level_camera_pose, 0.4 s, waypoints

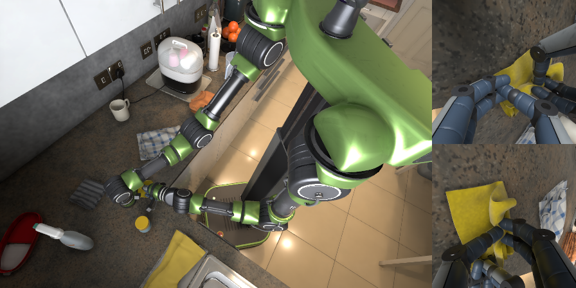R -280 959 368, -2 75 66, -3 -67 75, 0, tips 0 -9 144, 12 2 146, -12 1 146. L -226 979 345, -52 82 25, -74 -58 35, 0, tips 0 -1 142, 12 0 144, -12 1 144. Base. Camera 1903, 7 84 54, 100 -9 0
R430740342498575566497433575000t500500500i500500500m500500500 L443745336448582525426442535000t500500500i500500500m500500500 B500500500

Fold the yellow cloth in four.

R430740341498574567497433574000t500526484i500479488m500480488 Lt500480486i500515491m500517490
